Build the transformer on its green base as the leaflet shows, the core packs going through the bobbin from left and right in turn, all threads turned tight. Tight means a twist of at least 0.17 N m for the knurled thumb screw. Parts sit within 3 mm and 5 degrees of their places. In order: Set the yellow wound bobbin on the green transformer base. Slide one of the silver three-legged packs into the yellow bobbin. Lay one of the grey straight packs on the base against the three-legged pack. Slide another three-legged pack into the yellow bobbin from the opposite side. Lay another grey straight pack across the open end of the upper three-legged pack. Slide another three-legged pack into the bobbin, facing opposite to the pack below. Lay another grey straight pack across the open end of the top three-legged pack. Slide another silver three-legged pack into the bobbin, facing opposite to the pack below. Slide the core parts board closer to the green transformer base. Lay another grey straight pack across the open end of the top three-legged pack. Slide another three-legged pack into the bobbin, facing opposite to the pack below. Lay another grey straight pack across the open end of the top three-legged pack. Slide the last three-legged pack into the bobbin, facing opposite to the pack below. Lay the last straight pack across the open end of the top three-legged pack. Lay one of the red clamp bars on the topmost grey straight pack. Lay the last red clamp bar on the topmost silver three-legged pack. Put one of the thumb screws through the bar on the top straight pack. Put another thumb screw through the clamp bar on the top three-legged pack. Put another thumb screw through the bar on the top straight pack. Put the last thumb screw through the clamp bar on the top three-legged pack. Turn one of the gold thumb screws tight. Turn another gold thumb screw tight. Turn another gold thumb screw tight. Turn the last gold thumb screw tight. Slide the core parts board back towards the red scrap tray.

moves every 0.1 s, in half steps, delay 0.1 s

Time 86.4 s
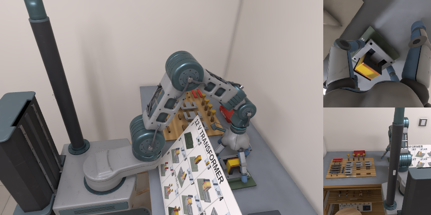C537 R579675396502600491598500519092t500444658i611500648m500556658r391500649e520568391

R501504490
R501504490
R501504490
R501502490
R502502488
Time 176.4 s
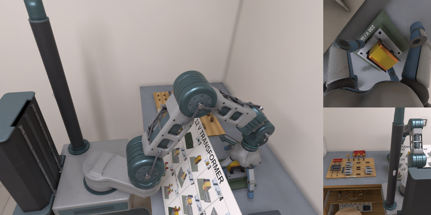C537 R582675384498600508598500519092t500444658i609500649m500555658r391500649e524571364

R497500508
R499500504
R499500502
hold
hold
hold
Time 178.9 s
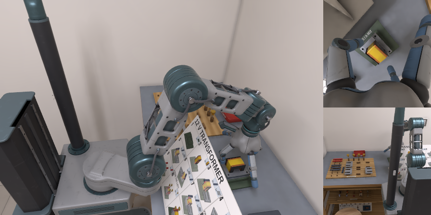C537 R580661389498600508597500523101t500440658i624500638m500560658r376500638e518567365

R457482604499470497500e480496533
R452484612499466497500
R450488616499464497500
R452492617499464497500
R452494617499464497500
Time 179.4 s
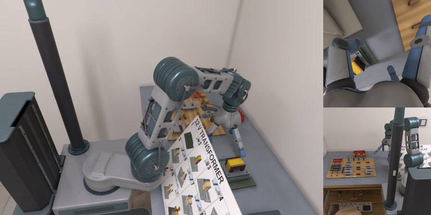C537 R567656421499600506584498554101t500440658i624500638m500560658r376500638e512566378

R450496616500464500500
R449498615500464500500
R450500616499464497500
R450500616499464497500
R450502616499466497500
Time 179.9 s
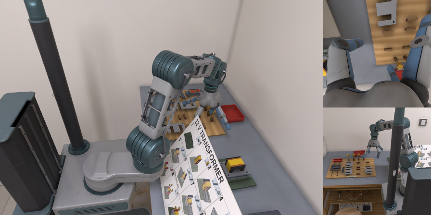C537 R555656448499600504565498576101t500440658i624500638m500560658r376500638e511567391

R452504617501466498500
R450504616501464498500
R451506614499464497500
R450508616499464497500
R450510616500464500500
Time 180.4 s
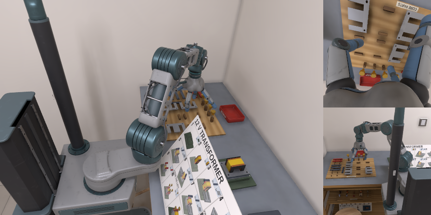C537 R542657479499600502537498593101t500440658i624500638m500560658r376500638e510573413

R451512614500466500500
R453514615501466498500
R451516614501464498500
R451520614499464497500
R456524605501468498500
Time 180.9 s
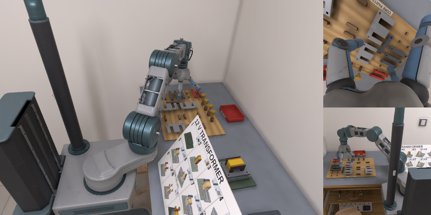C537 R529660509499600500505500600101t500440658i624500638m500560658r376500638e505585439

R461526592501474498500
R471526570501480498500
R478526551501484498500
R486524533500490500500
R493518519502494501500
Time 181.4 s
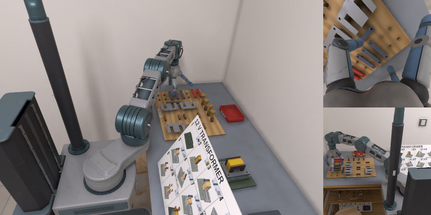C537 R520667529500600499484501599101t500440658i624500638m500560658r376500638e498603460

R499512510
R501506503
R500504500
R500502500
hold
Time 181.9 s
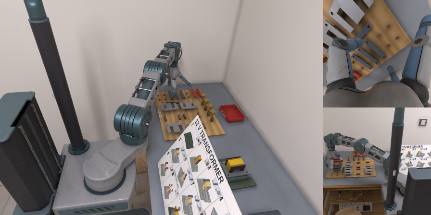C537 R519670531499600500482500598101t500440658i624500638m500560658r376500638e497606462

hold
hold
R498516499
R498532499499500497500
R498540499
R498538499
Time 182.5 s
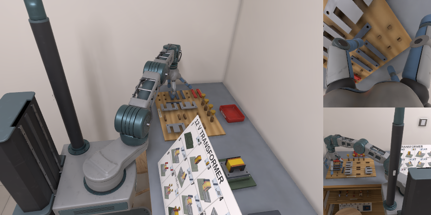C537 R519674531500600500482501598101t500440658i624500638m500560658r376500638e497607462

R500528500
R502516501
R500508500
hold
hold
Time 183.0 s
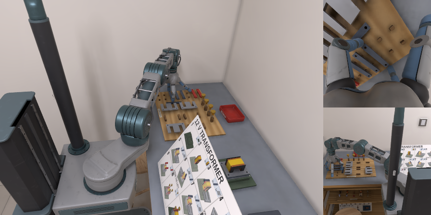C537 R519680531500600499482501598101t500440658i624500638m500560658r376500638e497609462

hold
Rt500505500m500495500
hold
Rt500505500
Rt500505500m500495500
Rt500503499i499500501r501500501
Ri497500503m500495499r503500503
Ri496500504r504500504
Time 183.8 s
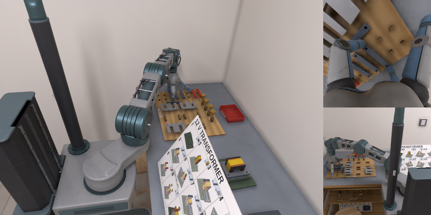C537 R519680531501600500482501598093t500445658i624500638m500556658r376500638e497609462

Rt500502500i496500504r504500504
Ri497500503r503500503
hold
R500496500
R500490500
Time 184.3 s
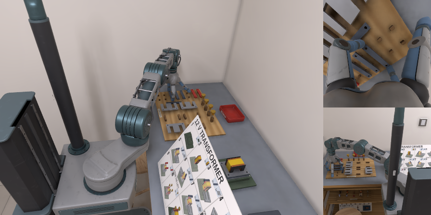C537 R519680531500600500482501598093t500444657i619500643m500556657r381500643e497609462

R501478498
R501462498
R505450487500504500500
R514446467500512500500
R528450438500520500500
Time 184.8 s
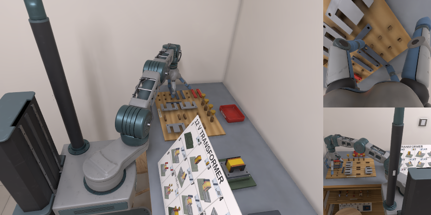C537 R520672529501600500484501599093t500444657i618500643m500556657r381500643e497606461

R541456413500528500500e538430418
R547466398499534502500e540430404
R550472388499536502500e535432400
R549478386499538502500e531438401
R551482385499538502500
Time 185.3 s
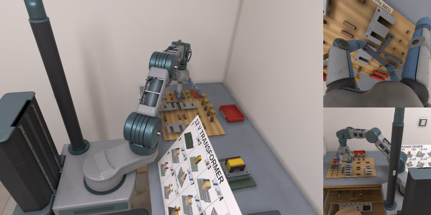C537 R531662505501600500513500599093t500444657i618500643m500556657r381500643e505587440

R554484383499538502500
R553488385499538502500
R551490385497538501500
R551492385497538501500
R551492385499538502500
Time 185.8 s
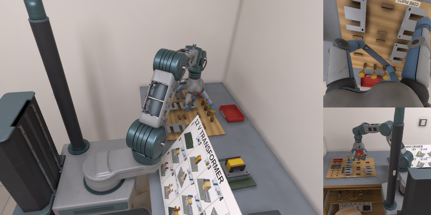C537 R545659474500600500546500589093t500444657i618500643m500556657r381500643e511575415

R553494385500538500500
R553496385498538499500
R551498385497538501500
R551500385499538502500
R553502385500538500500
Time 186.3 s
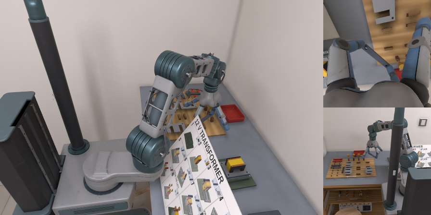C537 R559658444500600500574500567093t500444657i618500643m500556657r381500643e513569395

R553504385498538499500
R551508386497538501500
R550512388499538502500
R549514392500538500500
R543518403498532499500e518508455
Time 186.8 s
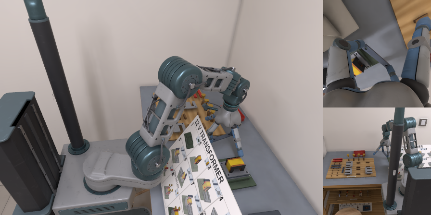C537 R573660414499600500593501537093t500444657i618500643m500556657r381500643e516567380

R535522419498526499500
R526528444498518499500
R514536471500510500500
R506536489500504500500
R501526496
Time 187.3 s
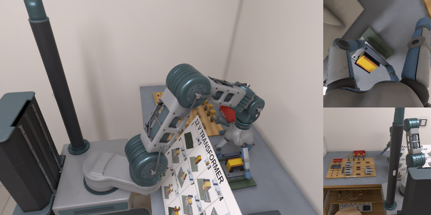C537 R580668398499600500598501520093t500444657i618500643m500556657r381500643e521570372

R500516500
R497508501
R500504500
hold
hold
hold
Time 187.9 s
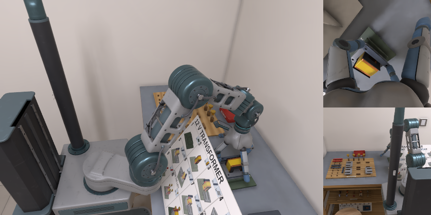C537 R580671398499600500598501520093t500444657i618500643m500556657r381500643e523571373

R503502499500502500500
R504506499499502502500
R505510498
R503512497
R499512496
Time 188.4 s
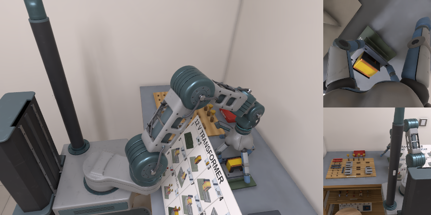C537 R581673397498600499598502519093t500444657i618500643m500556657r381500643e524571373

R499512497
R501510498500502500500
R501506498
hold
R500504500
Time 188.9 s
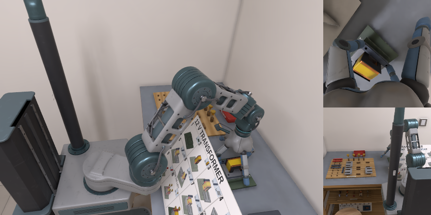C537 R580675397498600499598502518093t500444657i618500643m500556657r381500643e525572373

hold
hold
R502502501
hold
R501502503501498498500
hold
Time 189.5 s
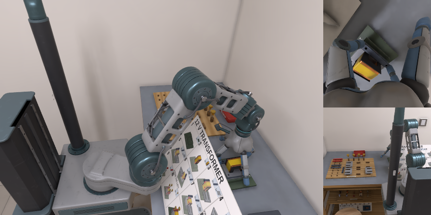C537 R581675397497600499598503518093t500444657i618500643m500555657r381500643e525572373

hold
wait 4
R500500500
hold
R496500499499498496500
R494500498
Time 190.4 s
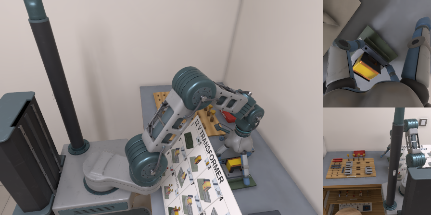C537 R580675397498600499598502519093t500444657i618500643m500555657r381500643e525572373

R492502497499500496500
R495504496499500496500
R497504497
R498504499
hold
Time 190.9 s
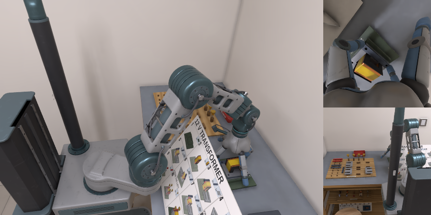C537 R579676396501600499598499520093t500444657i618500643m500556657r381500643e523571373

R500502500
hold
hold
R500502500
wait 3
R498500499
R498500499500502500500
R498500499
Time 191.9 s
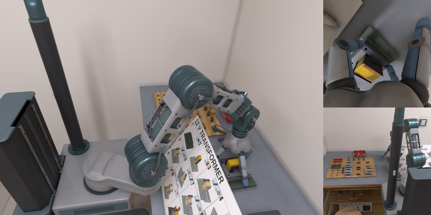C537 R579676396501600499598499520093t500444657i618500643m500556657r381500643e523571373

hold
R498502499
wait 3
Rt500501500m500498500
Rt500501500m500501500
Rt500498500m500502500
Rt500496500m500503500
hold
Rm500502500
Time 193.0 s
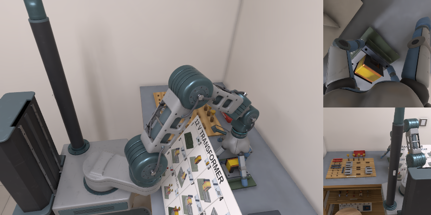C537 R579676396501600499598499519097t500443657i618500643m500558657r381500643e523571373

Ri502500498r498500498
Ri504500497r496500497
Ri505500496r496500496
Rr496500496
R500496500
R500490500i502500498
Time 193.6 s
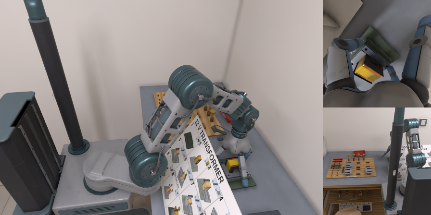C537 R579676396501600499598499519100t500440657i622500640m500560657r378500640e523571373

R499474502
R499458502i501500499
R487450512
R470452532497502501500
R446458557
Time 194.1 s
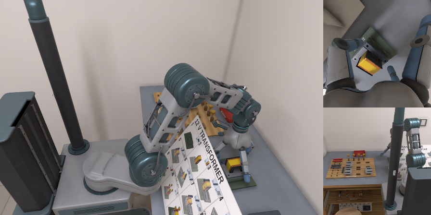C537 R578668397502600499598499519100t500440657i624500638m500560657r376500638e519569372

R426466578496500501500
R413476590496500501500
R407484594496500501500
R407492596496500501500
R407498596496500501500
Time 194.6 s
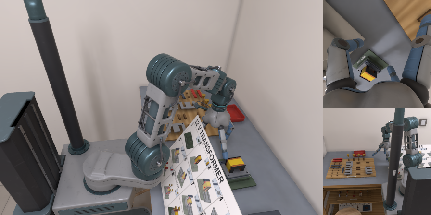C537 R559660417502600496598499518100t500440657i624500638m500560657r376500638e507564378

R407504596495500502500
R407508596495500502500
R414514588496500501500
R424520577
R440524562497500501500
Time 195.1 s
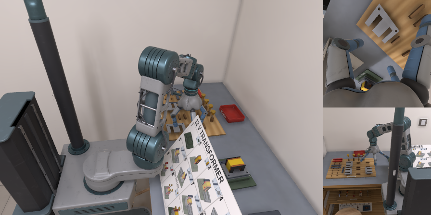C537 R534661442502600491598500517100t500440657i624500638m500560657r376500638e501564392

R456526546
R472526530
R486520514
R494514504
R497508501
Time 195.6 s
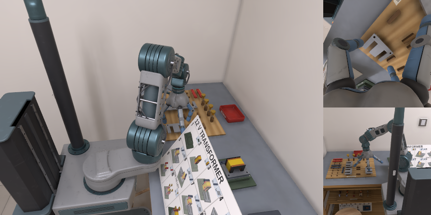C537 R523668453501599489598501517100t500440657i624500638m500560657r376500638e499565402

R500504500
hold
hold
hold
R499516502
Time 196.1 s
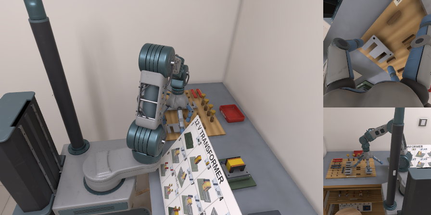C537 R523669453501599489598501517100t500440657i624500638m500560657r376500638e500566403

R499534502501500498500
R499542502
R499540502
R500528500
R500516500
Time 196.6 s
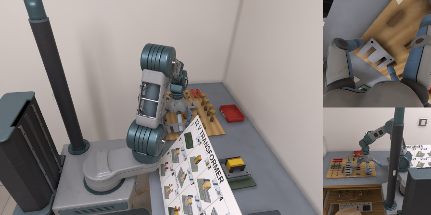C537 R523677453502599490598500517100t500440657i624500638m500560657r376500638e501567407

R500506500
hold
hold
R501500498t500505500m500495500
hold
Rt500505500m500495500
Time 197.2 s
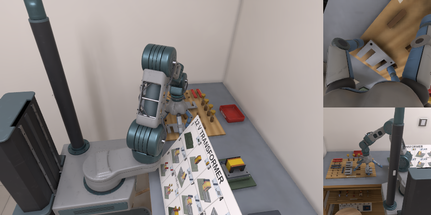C537 R523679453502599490598500517099t500441657i624500638m500559657r376500638e501568408

Rt500501500m500500501
Rt500503500i499500501m500495500
Rt500506499i495500504m500490499r504500503
Ri493500506r507500506
Rt500506499m500490499
Ri493500505m500490499r507500505
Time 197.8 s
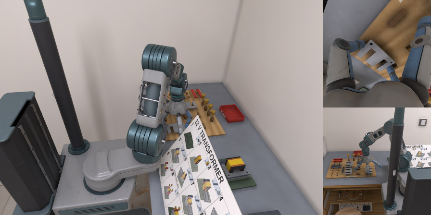C537 R523679453502599490598500517092t500445657i619500642m500556657r381500642e501568408

Ri493500505r507500505
Ri493500505r507500505
R500494500i493500505r507500505
R500486500i493500505r507500505
R500470500i493500504r507500504e498496480
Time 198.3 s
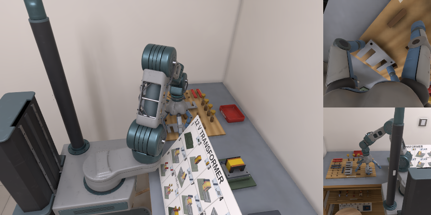C537 R523678453502599490598500517092t500445657i610500649m500556657r390500649e501568408

R503456499i494500504r506500503
R515446486
R532442471i496500502r505500502
R557448448i499500500
R576456429
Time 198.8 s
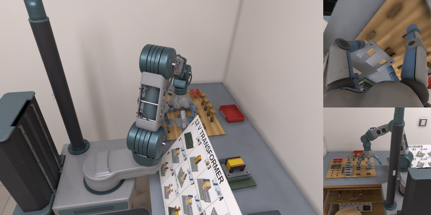C537 R528666449502599490598500517092t500445657i602500654m500556657r399500654e501565400

R588468419t500506500i498500501r501500501
R592478414498498499500
R595488411
R595494411
R595502412
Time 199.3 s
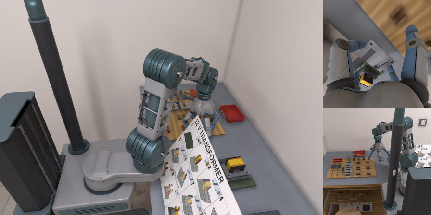C537 R552660427502599490598500519092t500445657i600500655m500556657r400500655e505564387

R591508417501498498500
R581516427
R566520439
R549524456
R534524470
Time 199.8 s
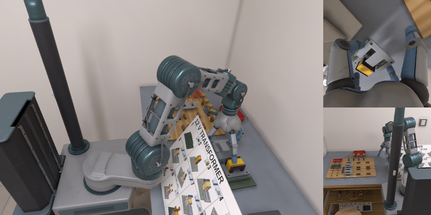C537 R573664408502599490598500519092t500445657i600500655m500556657r400500655e515567381

R519520483
R507514492
R501508498
R500504500
hold
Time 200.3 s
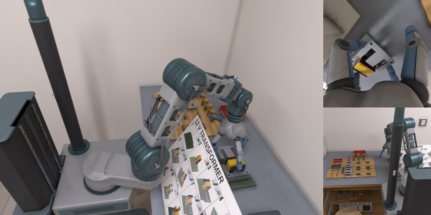C537 R576668404503599490598499519092t500445657i600500655m500556657r400500655e519569380

hold
hold
R500502500t500505499m500491499r499500500
R503506499503500503500i502500499m500492499r498500499
R503508497505498504500i504500498r497500498
R504508495506498502500t500504500i505500497m500493500r496500498
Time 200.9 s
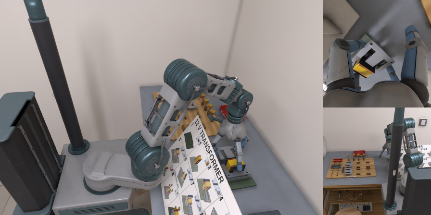C537 R577669405501600491598500519092t500445657i601500655m500556657r399500654e520569380

R501508496i505500497r496500497
R499508496i504500497r496500497
R501506496i503500498m500493499r496500498
R501504496i503500498r497500498
Rr497500499
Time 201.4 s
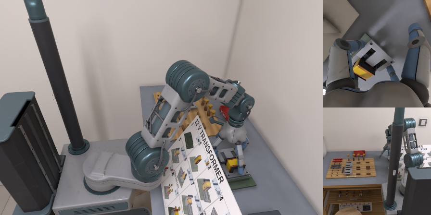C537 R577671403501600493598500520092t500445658i606500651m500556658r393500651e521570379

R499500496i502500499m500494499
R500498494i502500499r499500499
R501498490
R501498490
R502500488
